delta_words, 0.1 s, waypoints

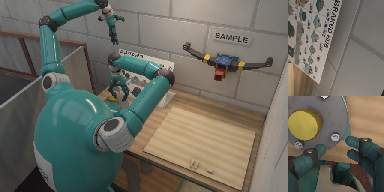R -167 816 1069, 1 100 0, 95 -1 -30, 31, tips 0 -24 145, 12 23 146, -12 25 147. L -169 571 1395, 29 87 40, 25 -47 84, 126, tips 0 86 138, 12 -85 140, -12 -86 139. Base. Camera 1010, -2 61 79, 100 4 0

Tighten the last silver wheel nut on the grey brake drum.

R right 22 up 56 away 29 tipaway 0 close 1t500500500i500500500m500497500 L down 1 away 1 tipaway 0t500500500i500502501m500500500 B500500500
